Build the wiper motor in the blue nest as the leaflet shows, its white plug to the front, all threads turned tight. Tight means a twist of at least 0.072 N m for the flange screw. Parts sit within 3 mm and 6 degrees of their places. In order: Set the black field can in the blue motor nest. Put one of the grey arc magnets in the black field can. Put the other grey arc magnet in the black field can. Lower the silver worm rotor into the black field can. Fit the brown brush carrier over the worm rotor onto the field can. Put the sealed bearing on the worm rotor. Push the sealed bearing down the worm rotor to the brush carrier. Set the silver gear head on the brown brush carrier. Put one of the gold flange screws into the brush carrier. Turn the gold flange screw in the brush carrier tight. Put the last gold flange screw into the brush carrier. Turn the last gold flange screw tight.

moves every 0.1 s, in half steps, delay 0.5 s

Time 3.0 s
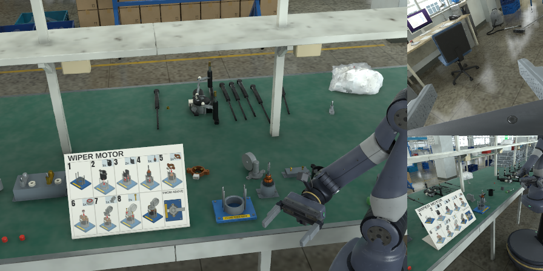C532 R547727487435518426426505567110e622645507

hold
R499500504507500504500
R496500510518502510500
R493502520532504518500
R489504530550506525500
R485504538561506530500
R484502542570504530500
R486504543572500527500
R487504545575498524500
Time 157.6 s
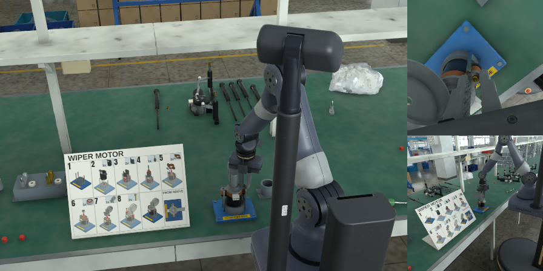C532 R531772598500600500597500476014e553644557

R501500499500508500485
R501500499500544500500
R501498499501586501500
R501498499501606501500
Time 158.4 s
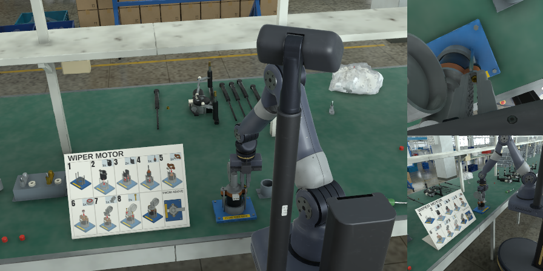C532 R531772598501600500600499492007e553644558

R501498499500550500500
R501498499500538500500
R501498499500536500500
R501498499500536500500
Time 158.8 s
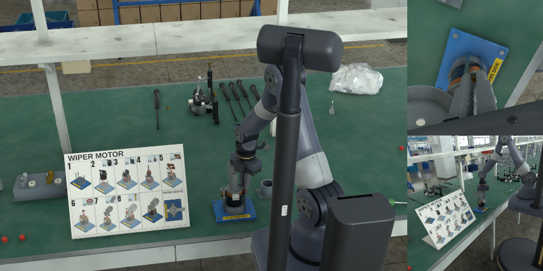C532 R531772598500600500563500423007e553644557

R501498499500540500500
R501498499500564500500
R501498499501590501500
R501498499501604501500
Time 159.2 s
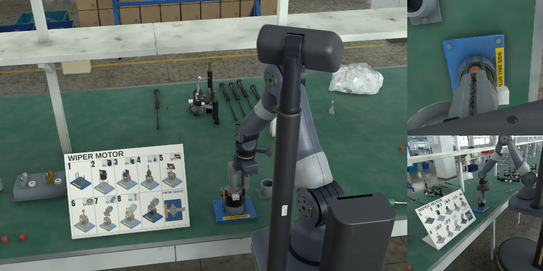C532 R531772598500600500528500404007e553644557

R501498499499608501500
R501498499499608501500
R501498499500608500500
R501498499500608500500
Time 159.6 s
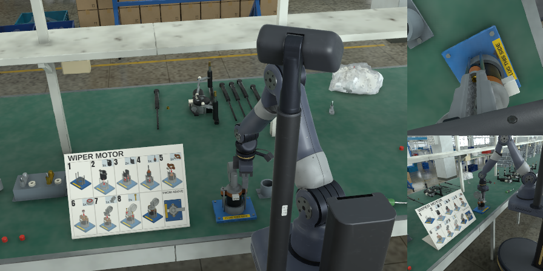C532 R531772598500600500487500401007e553644557

R501498499501608501500
R501498499500608503500
R500498500500608503500
R500498500499608501500
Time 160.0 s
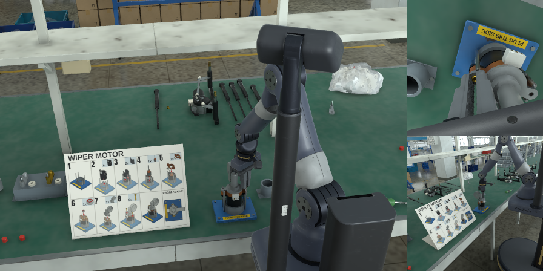C532 R531772598500600500420500440007e553644557

R500498500500608500500
R501498499500608500500
R501498499501610501500
R501498499501608501500
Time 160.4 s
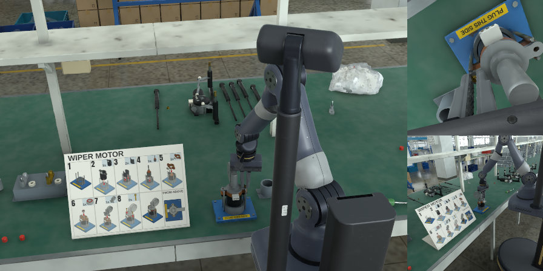C532 R531772598500600500401500516007e553644557

R501498499500486500500
hold
hold
hold
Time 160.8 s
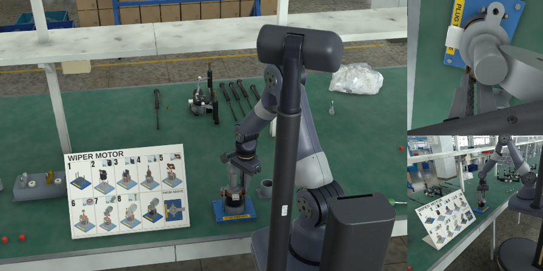C532 R531772598500600500444500583007e553644557

hold
R501498499500514500500
R501498499500530500500
R501498499500536500500
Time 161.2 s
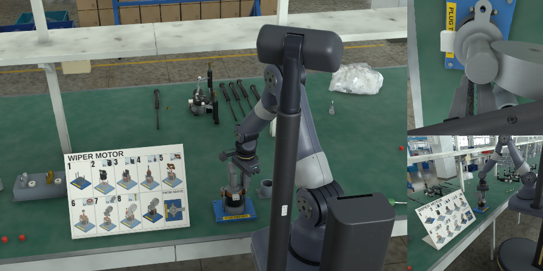C532 R531772598500600500448500585007e553644557

R503498500500536500500
R503498500500536500500
R503498500500538500500
R501498499500538500500
R501498499501536501500
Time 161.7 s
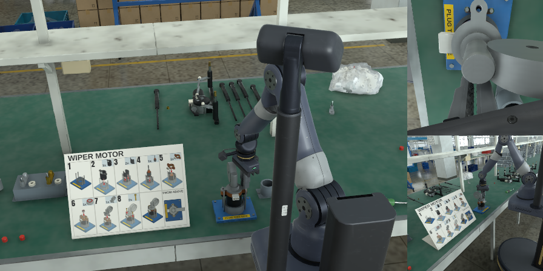C532 R531772598500600500457500590007e553644557

R501498499501534501500
R501498499500536500500
R501498499500536500500
R501498499500536500500
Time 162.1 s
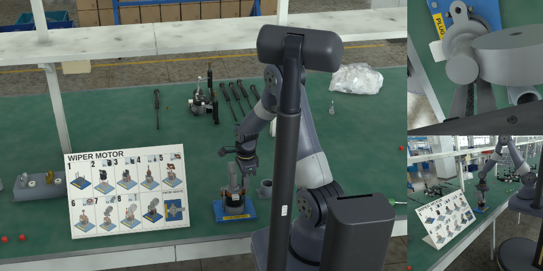C532 R531772598501600500483500599007e553644557

R501498499500536500500
R501498499500536500500
R503498500501536501500
R503498500501536501500
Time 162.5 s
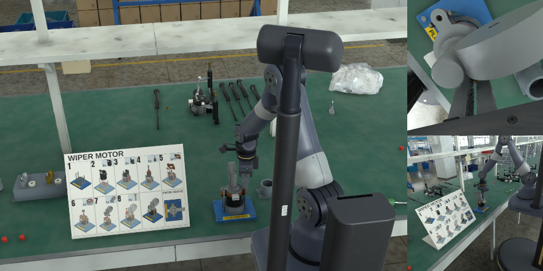C532 R531772598500600500510500600007e553644557

R501498499500536500500
R501498499500536500500
R501498499500536500500
R503498500500532500500
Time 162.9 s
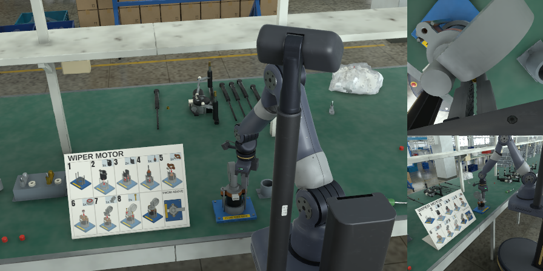C532 R531772598501600500536500593007e553644557

R503498500500520500500
hold
hold
R500498500500500500510
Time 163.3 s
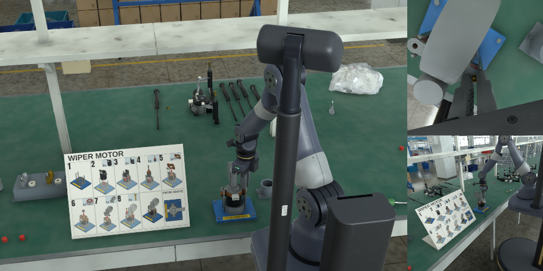C532 R531772598500600500560500580007e553644557

R500498500500500500507
R501500499
hold
R503498500
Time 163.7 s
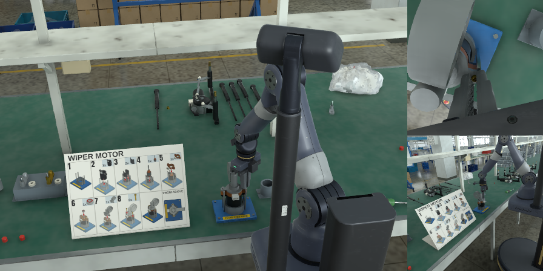C532 R531772598500600500572500570007e553644557

R503486500
R501470499
R501450499
R503436503501496501500
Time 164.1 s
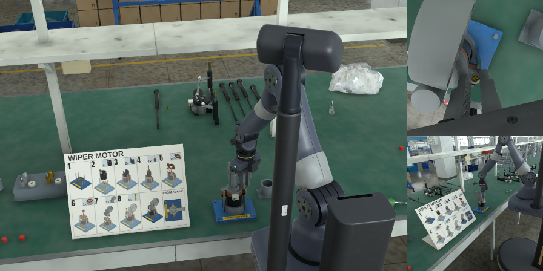C532 R531772598500600500572500570014e553644557

R511438523507476504500
R521452543513454503500
R529480558517438502500
R534504565521432500507
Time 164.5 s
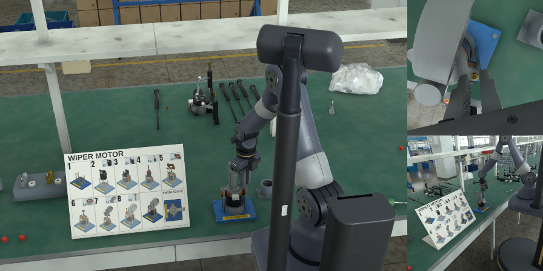C532 R531769598500600500572500570014e554642556

R538518563521432497500
R540522560519432493500
R543522560518432489500
R546524560515432486500
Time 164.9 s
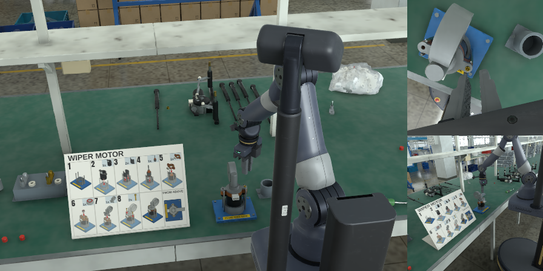C532 R533757603498600504558497581014e559637549

R552524559512432484500
R556524555509432481500
R558524552504430480500
R560524550497430479500
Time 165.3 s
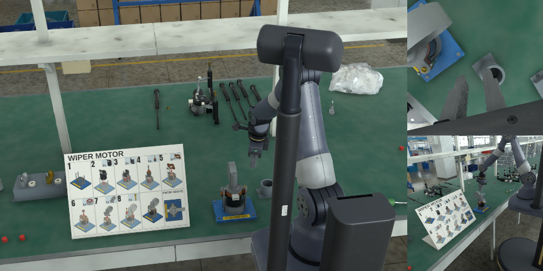C532 R541760617494598517511484598021e562639554

R562526547492430479500
R565526544488432484500
R568526541484432485500
R570526538482430487500
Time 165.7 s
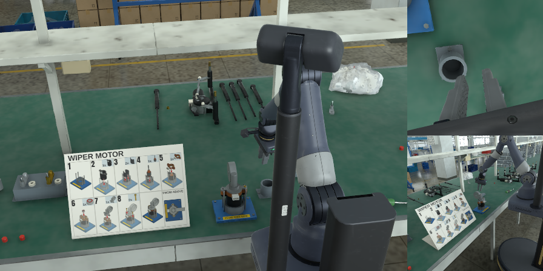C532 R551766630495597523460477589021e566644563

R569526534483432493500
R563528529484442497500
R541528517490462496500
R520526507496480499500
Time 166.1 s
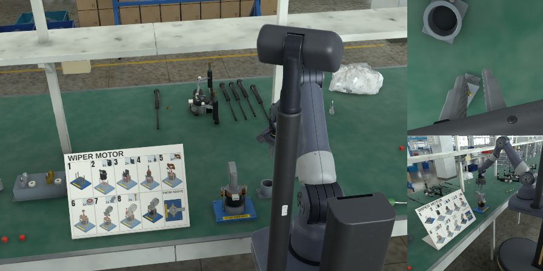C532 R564771641498599515419489557021e571652574

R506514500
R501504499
hold
hold
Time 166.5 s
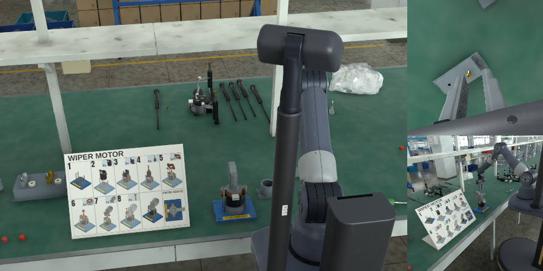C532 R578777649499600502401499513021e578663585

hold
hold
R503510503
R505524510
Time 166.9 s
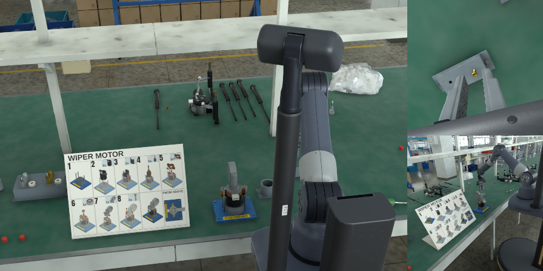C532 R581781650500600499400500504021e579667587

R508540512
R508546512501500499500
R506540508
R501526501
R501512499
R501504499
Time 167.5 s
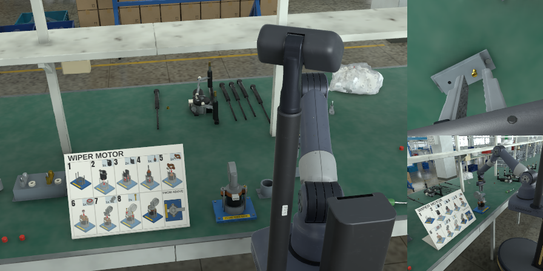C532 R581784651500600499400500504021e580669589

hold
R501498499500500500478
hold
hold
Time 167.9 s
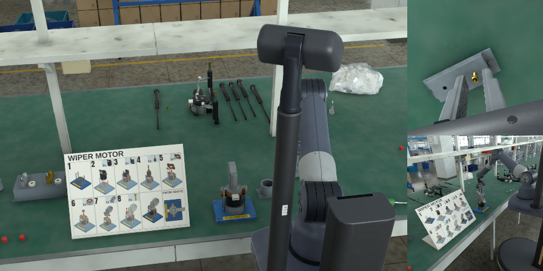C532 R582792653500600500400500504021e580676592

hold
R499498499
hold
hold
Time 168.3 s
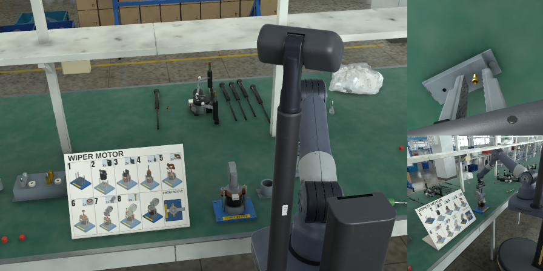C532 R582793653500600500400500504018e580676593

hold
R501490499
R501482499
R501470499
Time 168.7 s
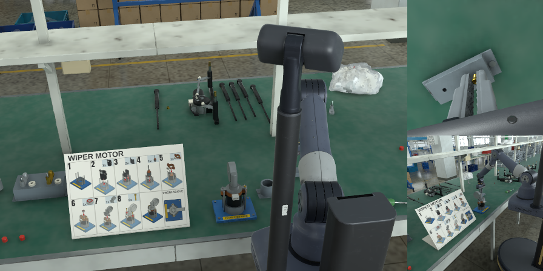C532 R582793653500600500400500504008e580676593

R497458497501498501500
R477436493507492501500
R454422486514486499500
R432416480520478499500
R423422475521474500500
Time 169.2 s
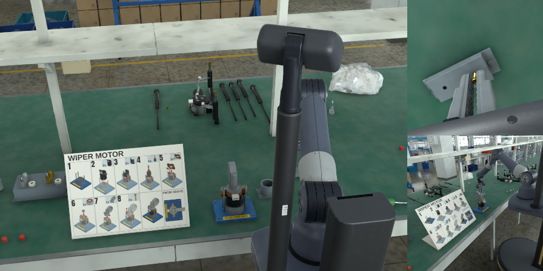C532 R582791653500600500400500504008e580675592

R419426471521472500500
R417430467524472500500
R417434461521470500500
R417438455518468500500
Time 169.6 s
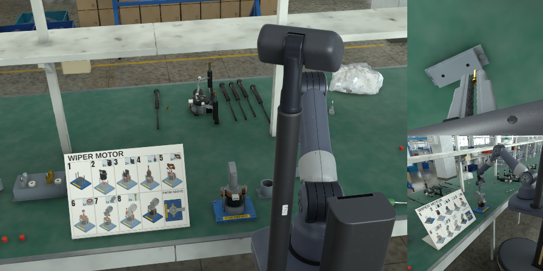C532 R577779652500600506400500499008e577665585

R416442450513468501500
R417448443508466499500
R418458435503464497500
R416466428498462496500
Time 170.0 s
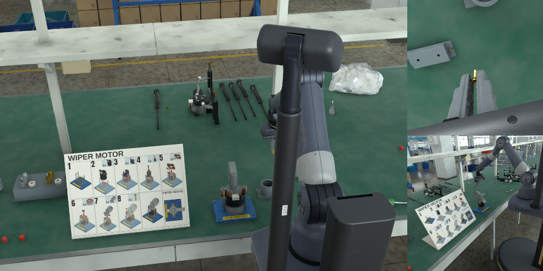C532 R560763646498597522402503479008e569649571

R420476421491462492500
R424482414485462490500
R431490409478460486500
R436496403474458485500
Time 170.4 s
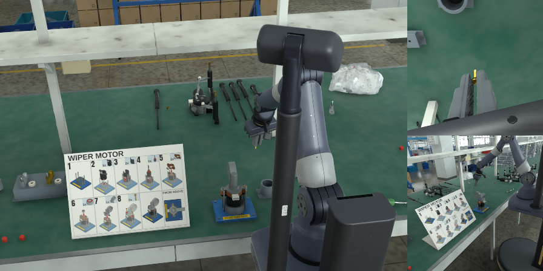C532 R542750635491595531410507456008e565640556

R445508406472460483500
R458516415475464483500
R476526446484478488500
R493532478491492495500
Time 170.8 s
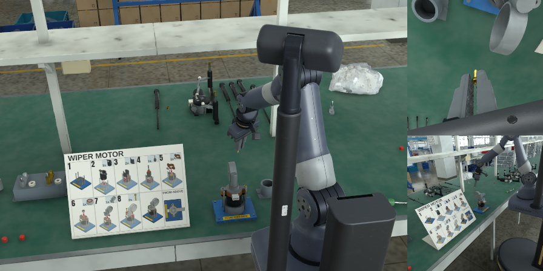C532 R524745618489597524427509432008e560636545

R501522496
hold
R503500500501500501500
hold
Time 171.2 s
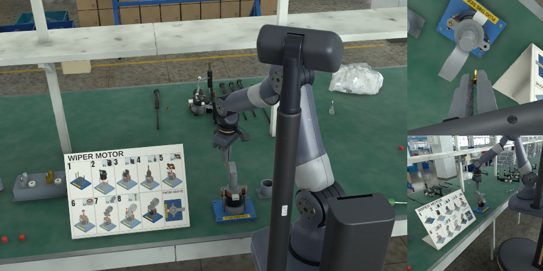C532 R513746598498600504451502413008e554636543

hold
hold
hold
R501518499
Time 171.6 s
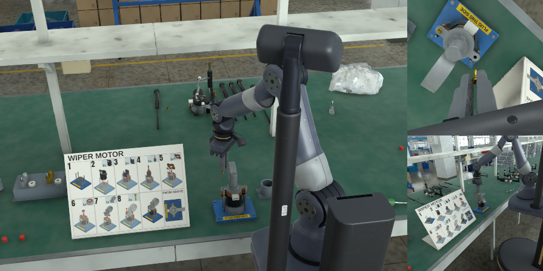C532 R511750596500600500454500411008e551638545

R501538499
R500552500
R503554500500500500500
R503546500
R503530500500500500500
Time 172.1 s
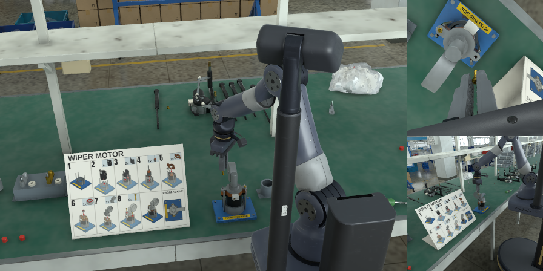C532 R511751596500600500454500411008e552638545

R501514499
R501504499
hold
hold
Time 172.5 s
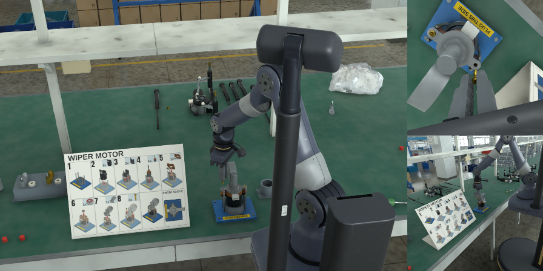C532 R511762596500600500454500411008e547641550

hold
R503502500
R503506500
R504510498
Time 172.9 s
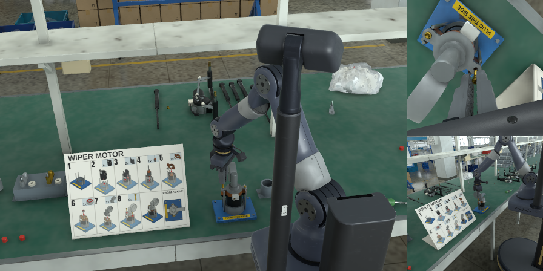C532 R511765596500600500454500411008e546643552

R503510497
R501510499
R501510499
R503508500
R503508500
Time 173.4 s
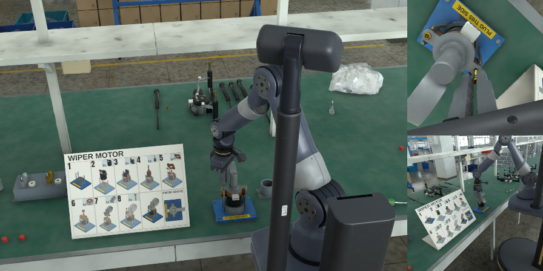C532 R511766596500600500454500411008e545644553

R503510500
R501510499
R501510499
R501510499
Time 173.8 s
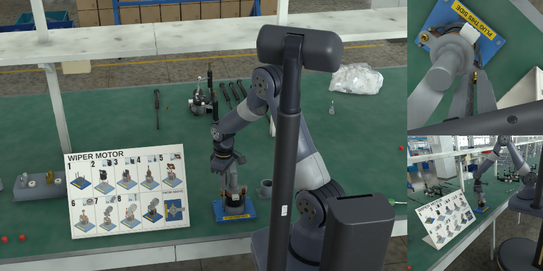C532 R512769596500600500454500411008e544645554

R503508500
R503506500
R501498499
hold
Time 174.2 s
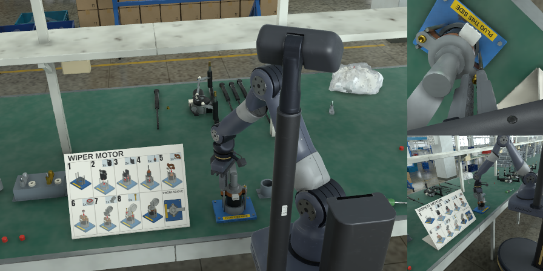C532 R512771596500600500454500411008e544646555

hold
hold
hold
hold
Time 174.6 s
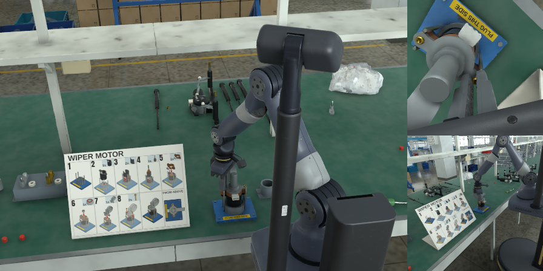C532 R512772596500600500454500411008e543647556

R500500500
R500500500500508500500
R500500500499546501500
R500500500500586503500
R500500500501606501500
R500500500500610500500
R500500500500610500500
R500500500501610501500
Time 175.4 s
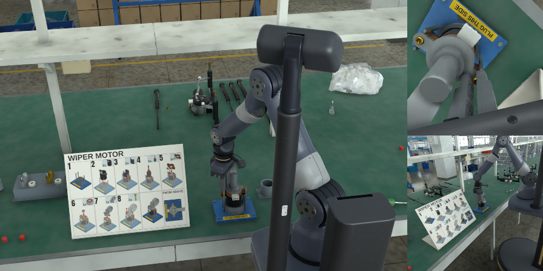C532 R511772596500600500452500412008e543647556

R501500501501610501500
R503500500500610503500
R503500500500610503500
R503500500500610500500
